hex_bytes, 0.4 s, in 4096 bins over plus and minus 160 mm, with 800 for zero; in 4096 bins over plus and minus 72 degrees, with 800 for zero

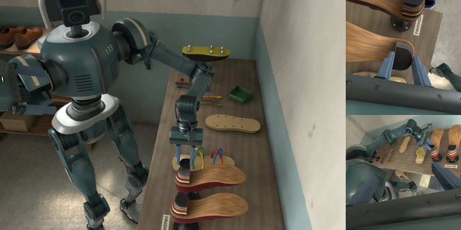R -324 465 634, 70 50 50, 38 33 -86, 110. L 43 825 710, -4 93 -37, -99 1 12, 35. Base. Camera 1809, 0 65 76, 100 0 0

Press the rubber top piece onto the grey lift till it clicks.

80080080080080080000083380389C80C7FA80CC3F800800800
